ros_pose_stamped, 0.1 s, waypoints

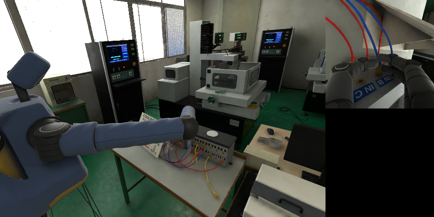R 910 -170 986, -2 58 -82, 0 82 58, 1, tips 0 -14 160, 15 4 161, -15 14 161. Base. Camera -15 -938 1787, 67 63 -40, 66 -74 -7
pose: {position: {x: 0.9099, y: -0.1705, z: 0.9864}, orientation: {x: 0.001, y: -0.953, z: -0.304, w: 0.008}}
gripper: {position: 0.0006}
thumb: {thumb_x: 0.0000, thumb_y: -0.0145, thumb_z: 0.1597}
index: {index_x: 0.0152, index_y: 0.0037, index_z: 0.1610}
middle: {middle_x: -0.0152, middle_y: 0.0136, middle_z: 0.1612}
base: {forward: 0.0000, left: 0.0000, turn_left: 0.000}

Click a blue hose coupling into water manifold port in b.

pose: {position: {x: 0.9175, y: -0.1705, z: 0.9870}, orientation: {x: 0.001, y: -0.953, z: -0.303, w: 0.006}}
gripper: {position: 0.0000}
thumb: {thumb_x: 0.0000, thumb_y: 0.0015, thumb_z: 0.1494}
index: {index_x: 0.0152, index_y: -0.0086, index_z: 0.1529}
middle: {middle_x: -0.0152, middle_y: 0.0008, middle_z: 0.1538}
base: {forward: 0.0000, left: -0.0001, turn_left: -0.001}
